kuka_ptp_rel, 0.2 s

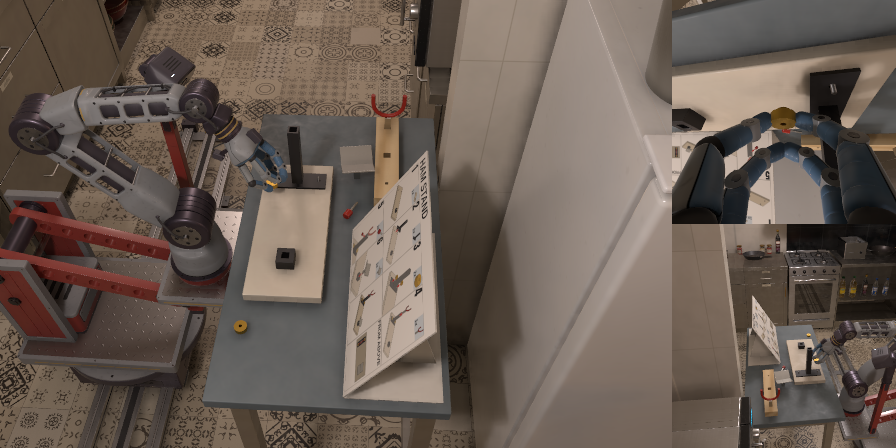R joints -3 -45 132 -13 56 -76, 549 -31 92, 61 -15 -78, 15 99 -7, 20, tips 19 -18 145, 18 18 146, -18 5 145, -18 -4 145. Torso joints 68. Base. Camera 784 -1029 1121, -6 64 -76, 100 7 -2

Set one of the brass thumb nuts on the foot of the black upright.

PTP_REL {A1 -9.63, A2 -0.03, A3 1.04, A4 -2.32, A5 -0.97, A6 5.79}
GRIP(5.3)
